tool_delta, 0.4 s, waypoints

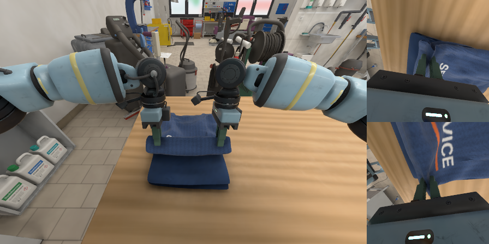R 119 316 257, -1 96 -28, 1 28 96, 11. L -84 316 261, 0 96 -28, 1 28 96, 11. Base. Head 0 42. Camera 435, 0 67 74, 100 0 0

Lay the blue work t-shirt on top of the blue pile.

R500493519513500500494 L501494519514500500497 B500500500
